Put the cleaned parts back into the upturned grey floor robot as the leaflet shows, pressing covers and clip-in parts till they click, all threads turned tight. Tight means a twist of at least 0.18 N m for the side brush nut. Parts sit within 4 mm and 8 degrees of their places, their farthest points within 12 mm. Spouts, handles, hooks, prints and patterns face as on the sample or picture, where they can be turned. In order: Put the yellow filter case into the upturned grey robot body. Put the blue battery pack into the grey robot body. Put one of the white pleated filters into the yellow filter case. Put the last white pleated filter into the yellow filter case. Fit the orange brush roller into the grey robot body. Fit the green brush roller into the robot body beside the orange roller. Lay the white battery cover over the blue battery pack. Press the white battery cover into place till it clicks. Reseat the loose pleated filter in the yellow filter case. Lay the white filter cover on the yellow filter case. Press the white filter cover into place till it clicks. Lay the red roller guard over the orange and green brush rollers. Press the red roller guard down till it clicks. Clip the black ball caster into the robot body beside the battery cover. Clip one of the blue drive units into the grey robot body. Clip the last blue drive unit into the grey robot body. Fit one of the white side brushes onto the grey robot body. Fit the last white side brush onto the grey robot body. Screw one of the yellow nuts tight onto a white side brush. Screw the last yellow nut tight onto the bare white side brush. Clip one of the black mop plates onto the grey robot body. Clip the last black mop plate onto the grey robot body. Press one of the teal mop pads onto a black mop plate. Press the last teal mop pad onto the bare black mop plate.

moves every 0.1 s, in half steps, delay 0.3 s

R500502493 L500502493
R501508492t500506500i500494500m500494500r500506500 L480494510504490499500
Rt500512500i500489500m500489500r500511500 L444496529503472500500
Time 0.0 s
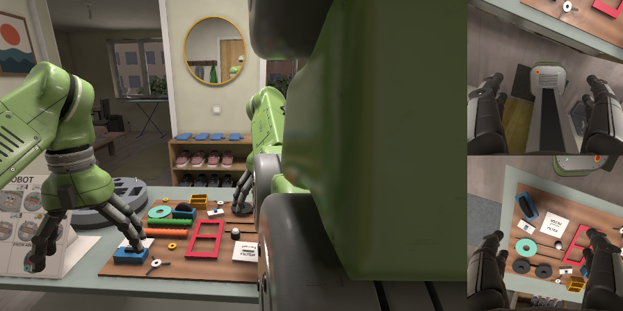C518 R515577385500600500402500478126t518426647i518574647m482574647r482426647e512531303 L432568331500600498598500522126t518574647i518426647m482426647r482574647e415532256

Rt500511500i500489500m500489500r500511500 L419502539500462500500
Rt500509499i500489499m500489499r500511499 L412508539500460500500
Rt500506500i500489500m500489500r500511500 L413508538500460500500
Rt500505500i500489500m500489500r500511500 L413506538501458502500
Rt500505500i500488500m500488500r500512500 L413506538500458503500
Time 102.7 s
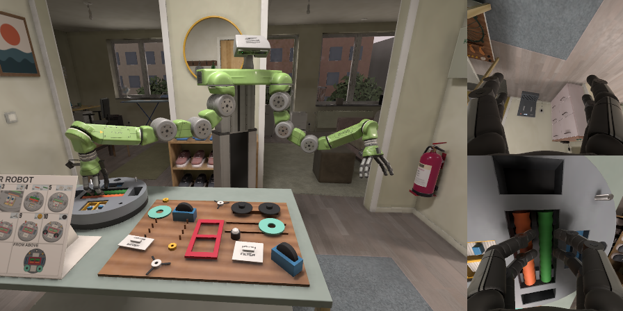C518 R356605470499599517491483598028t518478647i518522647m482522647r482478646e420552498 L683617515507590457599500517126t518574647i518426647m482426647r482574647e613591569

hold
hold
hold
R518484491t500501500i500498500m500498500r500501500
R546466488t500505499i500492498m500492498r500506499
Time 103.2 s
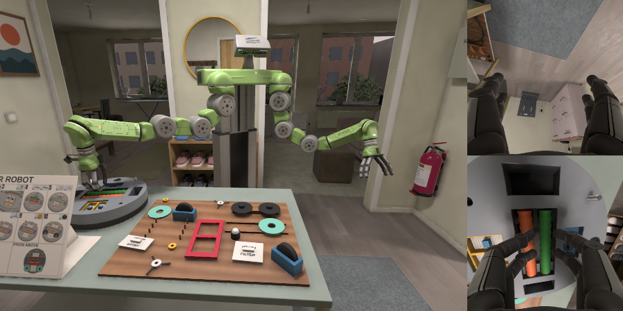C518 R356600469498599517491483598028t518478647i518522647m482522647r482478646e420548497 L683618515507590457599500517126t518574647i518426647m482426647r482574647e613591569

R574472485498504501500t500501500i500498500m500498500r500501500
R590486483495508504500i500501500m500501500
R597498479495508504500r500499501
R600502477497506502500
R598506471497506502500
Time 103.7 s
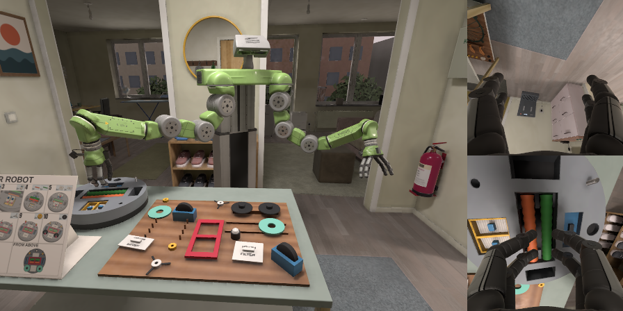C518 R365595467498599516493484598021t518481646i518518646m482518646r482481646e427549499 L683617515507590457599500517126t518574647i518426647m482426647r482574647e613591569

R595506463496508501500
R591506451496508501500
R584504439497508502500
R573506427495508504500
R559506415495506504500
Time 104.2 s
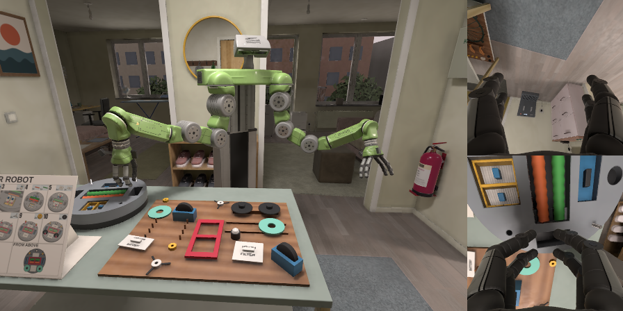C518 R392594461494599511499489599026t518479646i518521646m482521646r482479647e447557503 L683617515507590457599500517126t518574647i518426647m482426647r482574647e613591569

R542506406495506504500e518484467
R524506399495506504500
R511506394495506504500e500478447
R501506392494506505500
R498508391494506505500
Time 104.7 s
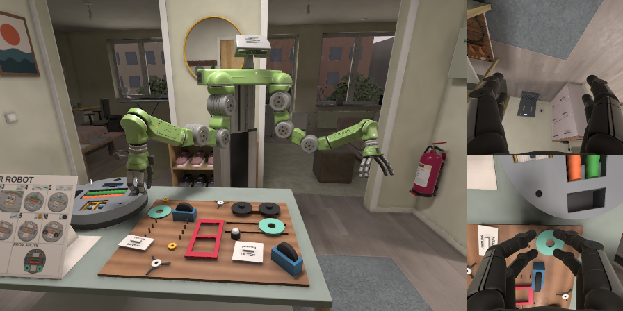C518 R411594442490599507506493600026t518479646i518521646m482521646r482479647e455558496 L683617515507590457599500517126t518574647i518426647m482426647r482574647e613591569

R497514392492506506500
R495532404494504505500
R493550418494504505500
R492564443e502506483
R494566465
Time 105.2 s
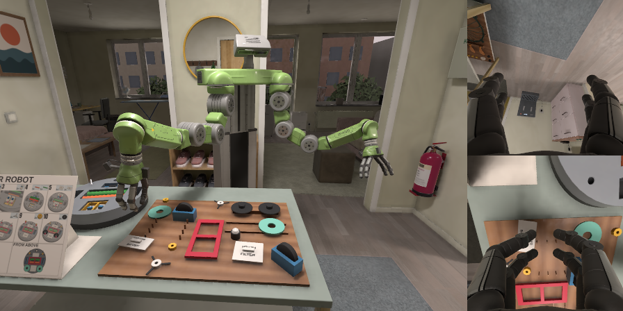C518 R413595414487599504513497599026t518479646i518521646m482521646r482479647e453553476 L683617515507590457599500517126t518574647i518426647m482426647r482574647e613591569

R494546482
hold
hold
R496506491
R496510491
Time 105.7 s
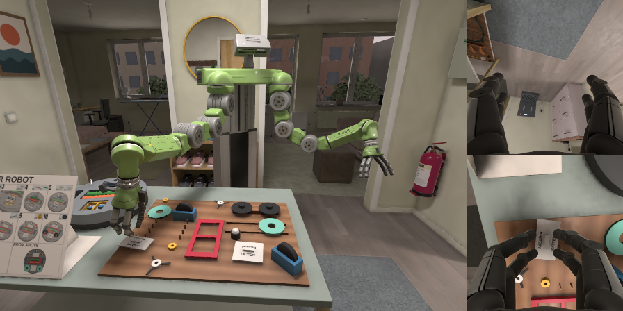C518 R413607403485599503514500599026t518479646i518521646m482521646r482479647e452553469 L683618515507590457599500517126t518574647i518426647m482426647r482574647e613590569

R495518494500508500500
R493528498500516500500
R493534498502518499500
R493534498502516499500
R494538495
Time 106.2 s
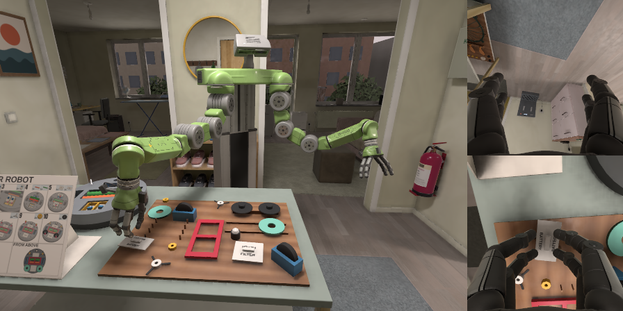C518 R413608403485599502517501599026t518479646i518521646m482521646r482479647e453554469 L683618515507590457599500517126t518574647i518426647m482426647r482574647e613590569

R495540494e503514510 Le508508504
R496528491
hold
Rr500499500
hold
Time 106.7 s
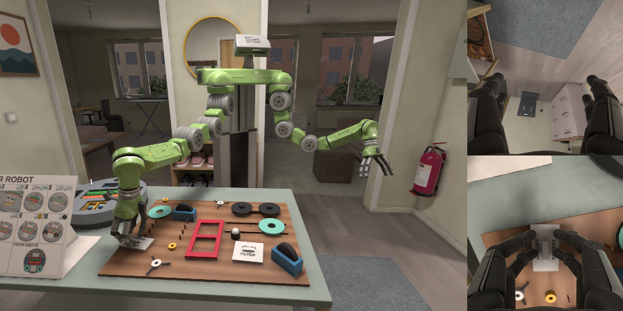C518 R412617405486599504527500596026t518479646i518521646m482521646r482479647e452557469 L683618515507590457599500517126t518574647i518426647m482426647r482574647e613591569

Rt500503500i500498500m500498500r500502500
Rt500508500i500492500m500492500r500508500
Rt500503500i500497500m500497500r500502500
Rt500504498i500493498m500493498r500507498
Rt500507497i500489496m500488496r500512496
Rt500509497i500487495m500486496r500514495
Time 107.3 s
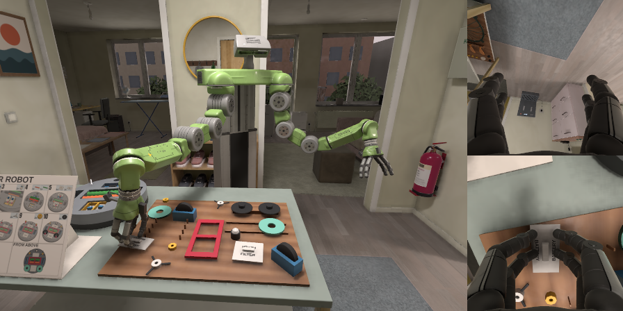C518 R412617404486599504527500596021t518482647i518519647m482520646r482481646e452556469 L683618515507590457599500517126t518574647i518426647m482426647r482574647e613592568

Rm500490497
Rr500509497
Ri500498499
Rt500496502i500506503m500500501r500501501
hold
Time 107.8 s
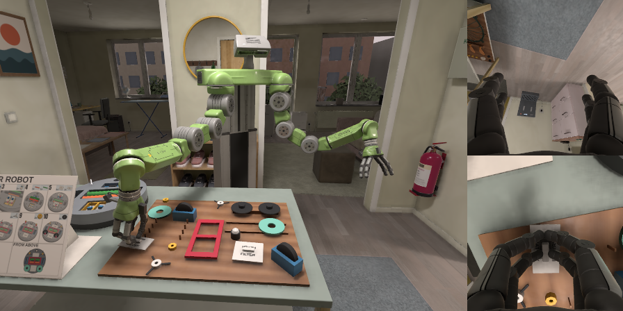C518 R412617404486599504527500596000t518492644i518506642m482512645r482489644e452557469 L683617515507590457599500517126t518574647i518426647m482426647r482574647e613592569

Rt500498501i500503502m500498500r500503500
Rt500503499i500495498m500492497r500508497
Rt500505498i500493497m500491496r500510496
Rt500506498i500492497m500489496r500512496
Rr500511496
Rt500501500i500499500m500493498r500507498
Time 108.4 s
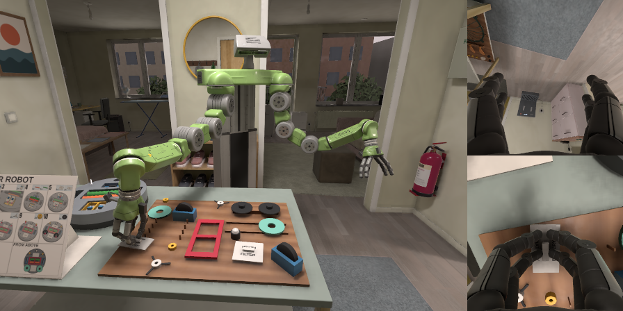C518 R412617404485599504527500596004t518489645i518509644m482512645r482488646e452557469 L683618515507590457599500517126t518574647i518426647m482426647r482574647e613592569

Rt500497502i500504502m500498500r500502500
Rt500497501
Rt500499500i500501501m500495499r500504499
Rt500504498i500495497m500490496r500510496
Rt500506497i500492496m500489495r500511495
Ri500494497
Rt500501500i500499500m500493498r500507498
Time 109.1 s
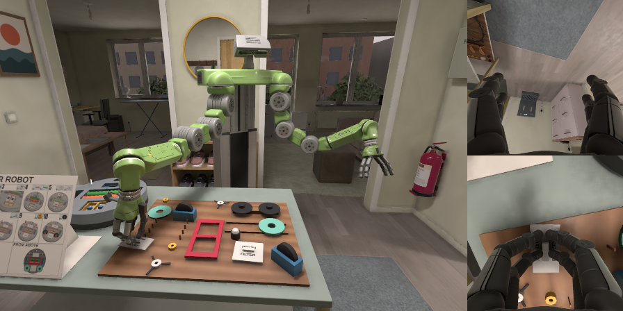C518 R412617404485599504527500596002t518490645i518508645m482512646r482488646e452557469 L683618515507590457599500517126t518574647i518426647m482426647r482574647e613592569

Rt500497502i500504502m500498500r500502500
hold
Rt500499500i500501500m500496498r500505498
Rt500504498i500494497m500490496r500510496
Rt500505497i500492496m500489495r500511495
Ri500494498m500489496
Rt500501500i500499500m500493498r500507498
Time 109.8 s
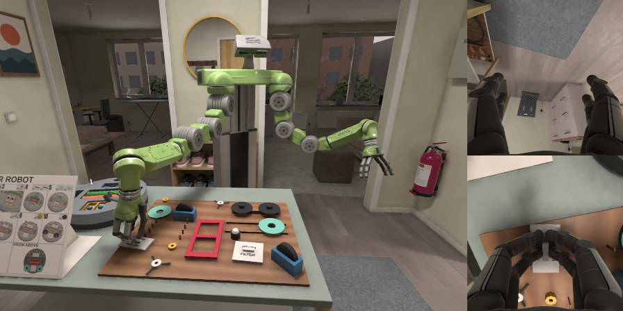C518 R412617404485599504527500596002t518490646i518508645m482512646r482488646e452557469 L683618515507590457599500517126t518574647i518426647m482426647r482574647e613592569

Rt500497502i500504502m500498500r500502500
hold
Rt500499500i500501501m500496499r500505499
Rt500504498i500495498m500490496r500510496
Rt500506497i500492496m500489495r500511495
Ri500494497m500489496
Rt500501500i500499500m500493498r500507498
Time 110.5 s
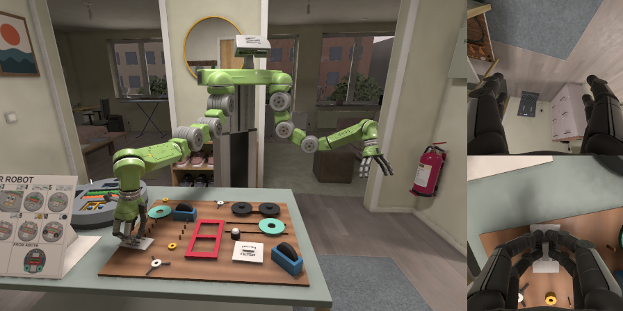C518 R412617404485599504527500596002t518490646i518508645m482512646r482488646e452557469 L683618515507590457599500517126t518574647i518426647m482426647r482574647e613592569

Rt500497502i500504502m500498500r500502500
Rt500497501
Rt500499500i500501500m500496499r500505499
Rt500504498i500495497m500490496r500510496
Rt500506497i500492496m500489495r500511495
Ri500494497r500511495
Rt500501500i500499500m500493498r500507498
